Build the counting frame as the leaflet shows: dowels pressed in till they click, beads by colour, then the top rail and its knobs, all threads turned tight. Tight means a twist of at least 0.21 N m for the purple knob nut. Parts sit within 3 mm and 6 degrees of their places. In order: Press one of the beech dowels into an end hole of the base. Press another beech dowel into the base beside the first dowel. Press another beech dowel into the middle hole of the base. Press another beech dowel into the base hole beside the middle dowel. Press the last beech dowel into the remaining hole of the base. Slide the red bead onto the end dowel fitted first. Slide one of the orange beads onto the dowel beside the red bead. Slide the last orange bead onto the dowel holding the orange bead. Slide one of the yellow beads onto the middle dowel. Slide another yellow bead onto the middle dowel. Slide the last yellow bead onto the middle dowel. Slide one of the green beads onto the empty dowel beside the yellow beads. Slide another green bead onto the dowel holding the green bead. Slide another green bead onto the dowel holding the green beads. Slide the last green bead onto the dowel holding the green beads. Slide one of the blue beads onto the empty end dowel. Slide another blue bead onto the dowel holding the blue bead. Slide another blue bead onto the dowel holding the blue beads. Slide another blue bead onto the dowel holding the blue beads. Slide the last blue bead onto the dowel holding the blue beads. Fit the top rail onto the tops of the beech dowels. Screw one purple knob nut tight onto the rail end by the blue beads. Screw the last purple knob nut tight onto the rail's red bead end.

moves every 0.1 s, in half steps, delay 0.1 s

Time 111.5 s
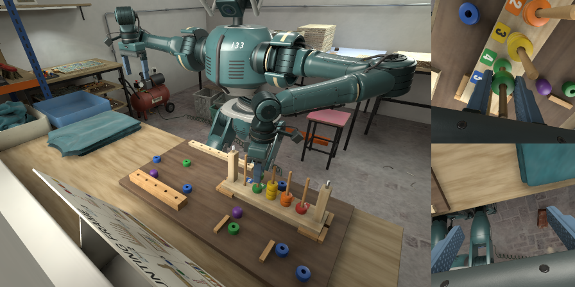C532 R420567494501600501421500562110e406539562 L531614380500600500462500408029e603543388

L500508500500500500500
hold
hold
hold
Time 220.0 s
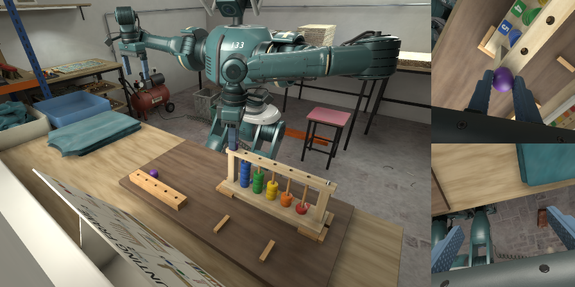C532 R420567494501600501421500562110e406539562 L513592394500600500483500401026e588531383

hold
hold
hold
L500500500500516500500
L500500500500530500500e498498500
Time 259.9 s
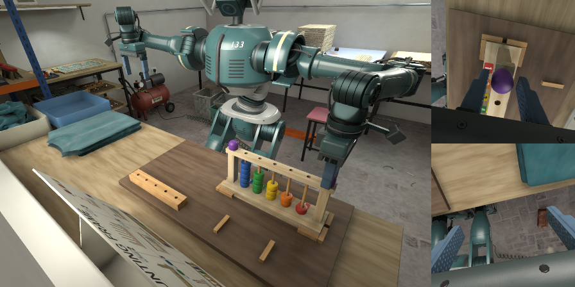C532 R420567494501600501421500562110e406539562 L566593354501600500454501411037e622548403

L500500500500382500500
L500500500500382500500
L500500500498382500500
L500500500498382500500
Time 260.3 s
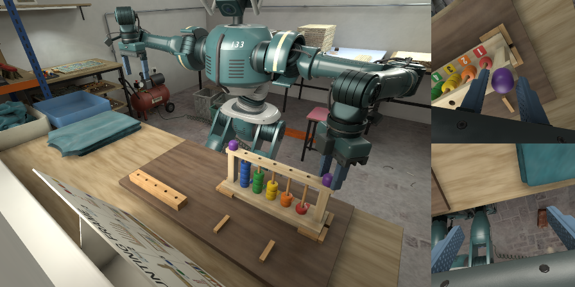C532 R420567494501600501421500562110e406539562 L566593354501600500538499407037e621548402

L500500500500382500500
L500500500500382500500
L500500500498382500500
L500500500498382500500
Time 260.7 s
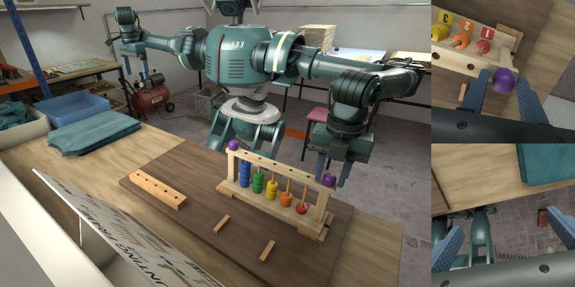C532 R420567494501600501421500562110e406539562 L566593354501600500591499458037e621549402

L500500500500382500500
L500500500500382500500
L500500500498382500500
L500500500498382500500
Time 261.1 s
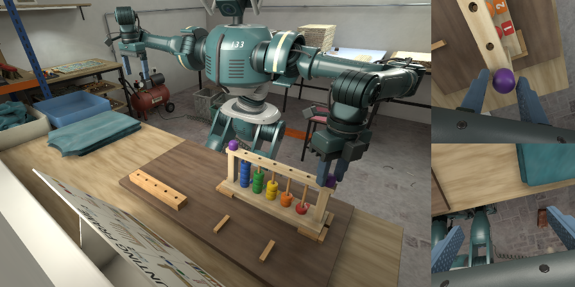C532 R420567494501600501421500562110e406539562 L566593354501600500586499552037e622548403

L500500500500382500500
L500500500500384500500
L500500500500398500500
L500500500498420500479
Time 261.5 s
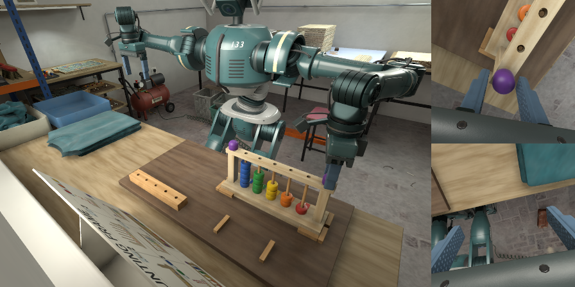C532 R420567494501600501421500562110e406539562 L566593354501600500521500598037e621549402

L500500500500454500500
L500500500500482500500
hold
hold
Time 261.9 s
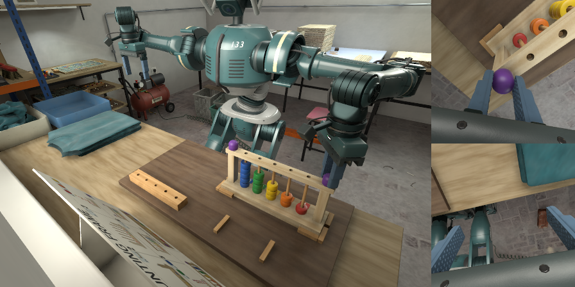C532 R420567494501600501421500562110e406539562 L566593354501600500499500600027e621549403

hold
L500500500500530500500
L500500500500562500500
L500500500500588500500
L500500498502604500500
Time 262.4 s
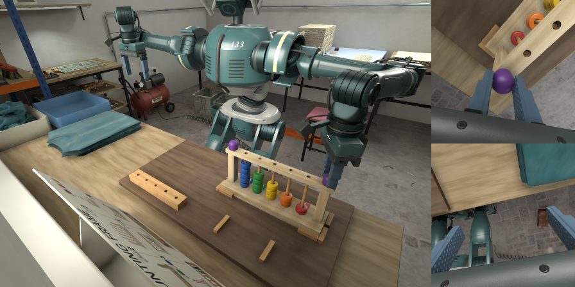C532 R420567494501600501421500562110e406539562 L566593354501600500529500596027e622548403

L500500498502610500500
L500500500502606500500
L500500500500582500500
L500500500500554500500
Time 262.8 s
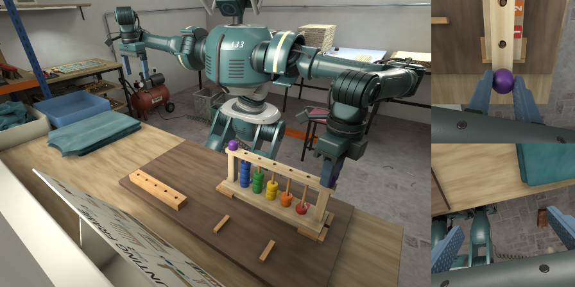C532 R420567494501600501421500562110e406539562 L566593354501600500587499549027e621549403

L500500500500540500500
L500500500500538500500
L500500500500536498500
L500500500500542498500
